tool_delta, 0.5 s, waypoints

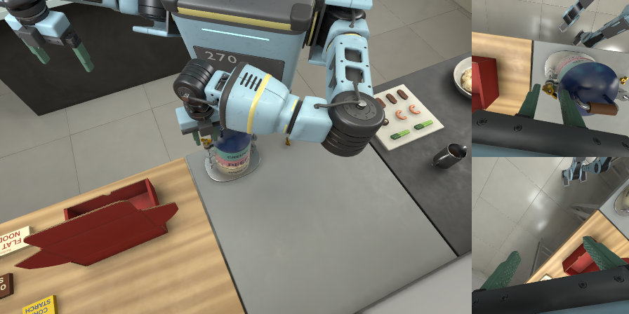R -414 477 526, 0 100 0, 97 0 -24, 110. L -83 627 400, 0 100 0, 95 0 30, 35. Base. Camera 817, -1 88 48, 100 1 0

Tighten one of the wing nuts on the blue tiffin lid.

R500500500 L500500500500500440465 B500500500
